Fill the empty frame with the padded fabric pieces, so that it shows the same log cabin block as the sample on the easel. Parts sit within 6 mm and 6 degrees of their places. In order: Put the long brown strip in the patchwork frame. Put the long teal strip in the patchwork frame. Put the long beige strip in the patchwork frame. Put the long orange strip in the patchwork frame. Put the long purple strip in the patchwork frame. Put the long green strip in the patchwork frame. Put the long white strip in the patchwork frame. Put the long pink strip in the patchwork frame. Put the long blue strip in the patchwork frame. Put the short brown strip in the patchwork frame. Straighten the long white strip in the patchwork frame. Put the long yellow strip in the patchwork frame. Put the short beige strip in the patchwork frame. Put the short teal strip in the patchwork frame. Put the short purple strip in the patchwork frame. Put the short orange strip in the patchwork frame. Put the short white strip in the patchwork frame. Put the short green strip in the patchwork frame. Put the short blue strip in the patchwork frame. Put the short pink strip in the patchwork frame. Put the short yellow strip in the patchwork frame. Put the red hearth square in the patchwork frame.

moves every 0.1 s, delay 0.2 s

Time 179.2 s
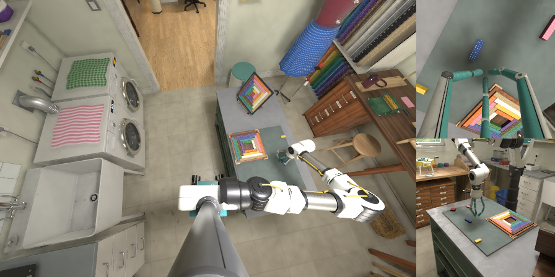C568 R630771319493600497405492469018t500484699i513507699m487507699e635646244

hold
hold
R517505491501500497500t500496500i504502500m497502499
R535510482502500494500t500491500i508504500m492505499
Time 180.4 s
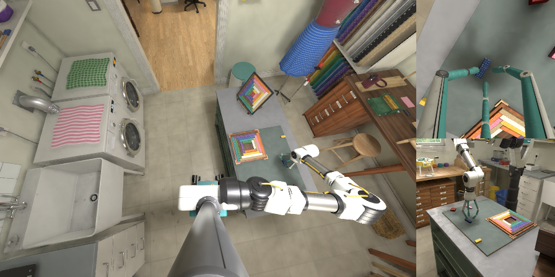C568 R644777313499600500405499468038t500475699i522513699m478512700e634644242

R500502500
R502506500
R502510500
R500512499
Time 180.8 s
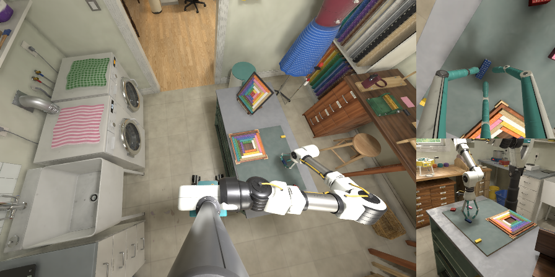C568 R645777312500600500405500468038t500475699i522513699m478512700e634644242

R499512499
R499510499
R499507499
hold
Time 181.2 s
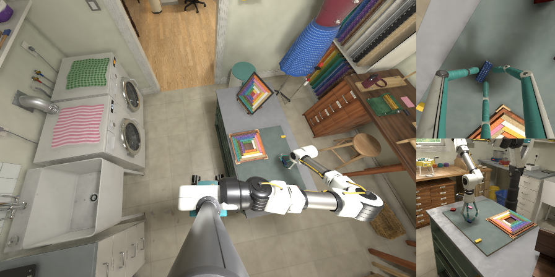C568 R645781312500600499405500468038t500475699i522513699m478512700e634645245

hold
Rt500502500i498499500m502499500
Rt500505500i496498500m504498500
Ri496498500m504498500
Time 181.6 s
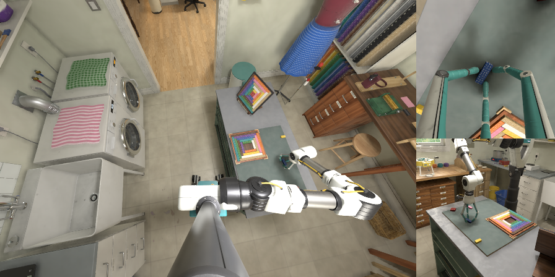C568 R645783312500600500405500468038t500475699i522513699m478512700e635646246

Rt500505500i496498500m504498500
Rt500505500i496498500m504497500
Rt500501500i499499500m501499500
Rt500504498i495496498m506496498
Rt500507498i492494497m509494497
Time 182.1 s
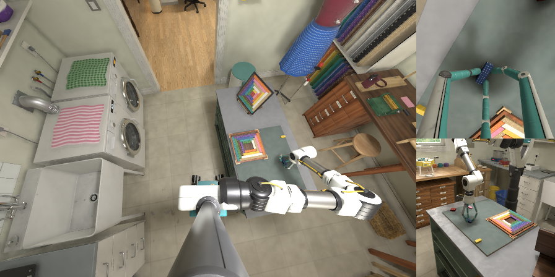C568 R645783312500600500405500468028t500480700i518511699m483510700e635646246

R499497500t500507498m508495497
R498492500t500508498i496496499m506494498
R497484500i499497500m504493498
R492477502i500496500m501494499
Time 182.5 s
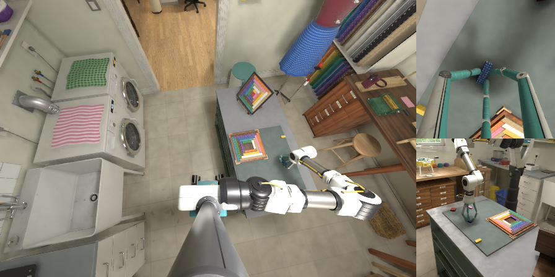C568 R645783312500600500405500468021t500481699i512508698m487510699e635646246

R485472505500501502500
R473474510499501504500i499494499m500494499
R460478517498502506500e501506503
R448485522498503507500
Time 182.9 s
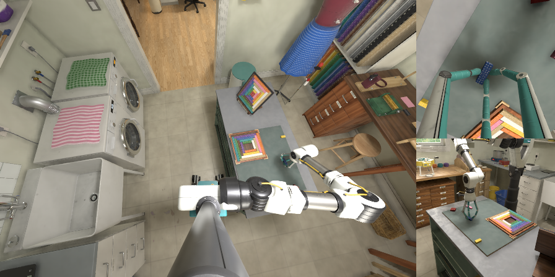C568 R643777313499600500405499469020t500481699i513509699m488509698e634644243

R441490526498503508500
R437495527497503509500i501495499m500493499
R436497527497504509500
R435498528497504510500
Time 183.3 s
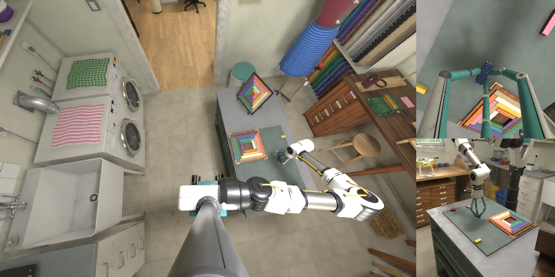C568 R628772320492600498405492471020t500480699i512508699m488509698e635646245

R435499527498504510500
R435499528498503510500
R435499527498503510500
R435500527498503509500
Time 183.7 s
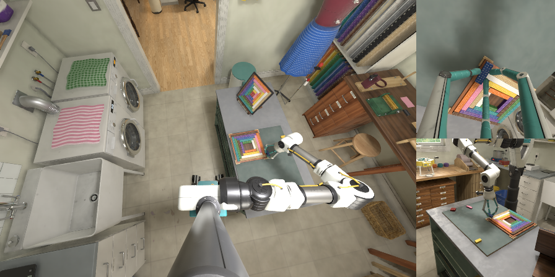C568 R607771329482598495405481476021t500480699i513509698m487508698e635651255

R436501527498504509500
R440504524498504509500
R447506521499503508500
R459508516499502506500
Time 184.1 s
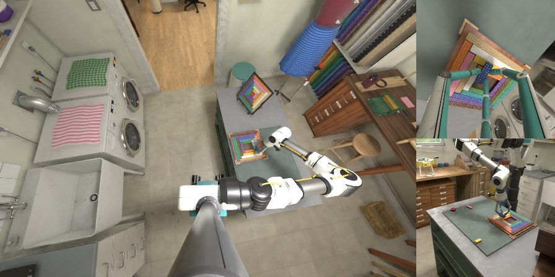C568 R588771337473596494406472479021t500480699i513509698m487508698e634657266

R471508511500502504500
R483506506500501503500
hold
hold
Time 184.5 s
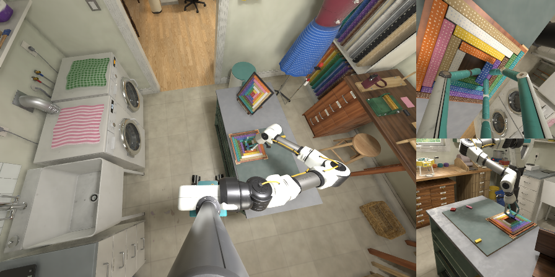C568 R571774344464593493408464483021t500480699i513509698m487508698e632662275

hold
Ri500494499m500494499
hold
R498502499500500499500
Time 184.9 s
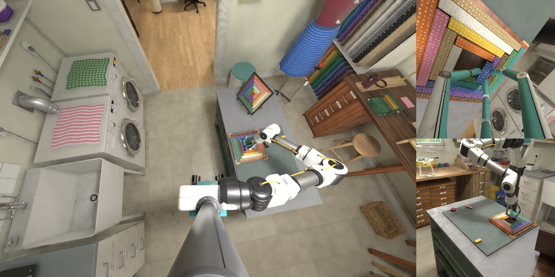C568 R569775345463593493409462484021t500480699i513509698m487508698e631663277

R498508500499499499500
R497512501498498499500
R496511500
R496508499
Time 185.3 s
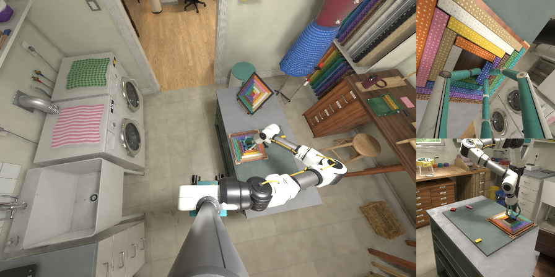C568 R569776345463593493409463483021t500480699i514508698m487508698e631664277

R495504498
Rt500504499i499497499m499497500
R496501499t500499500i500501500m501500500
R497501499i501501500m499500500
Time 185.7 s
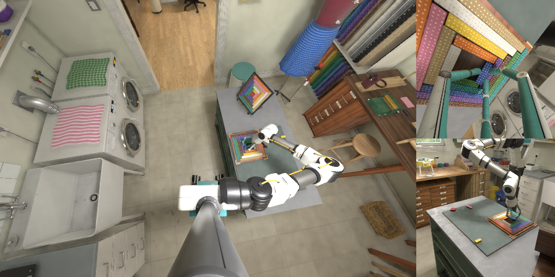C568 R568779345464593491409463483021t500480699i514508698m488508698e630666280

Rt500499500i502501500m498501500
Rt500499500i502502500m497501500
Rt500498500i503502500m497501500
Rt500495500i505503501m494502501
